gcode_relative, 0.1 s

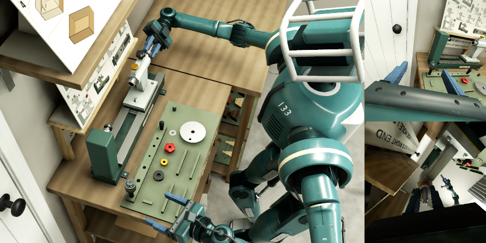R 523 -350 212, 28 96 1, -61 19 -77, 25. L 445 257 196, 83 -49 -26, -51 -86 -1, 86. Base. Camera 406 776 1324, -1 -59 -80, -100 -3 4

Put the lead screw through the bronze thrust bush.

T1 G91 G1 X0.6 Y2.3 Z0.0 A0.0 B0.0 C0.0 S0.0
